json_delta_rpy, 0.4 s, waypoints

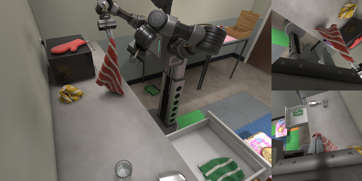R 485 62 1360, 0 67 -74, 100 0 0, 2. L 439 309 1313, 0 -53 -85, 50 -74 46, 40. Camera 766 1016 1739, -33 -70 -63, -90 43 0

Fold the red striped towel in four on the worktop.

{"right": {"position": {"x": -0.6, "y": -3.9, "z": 19.0}, "rotation": {"roll": -1.5, "pitch": 0.3, "yaw": 0.0}, "grip": 0.01}, "left": {"position": {"x": 1.8, "y": 23.6, "z": 2.1}, "rotation": {"roll": -3.1, "pitch": 3.3, "yaw": 4.1}}}
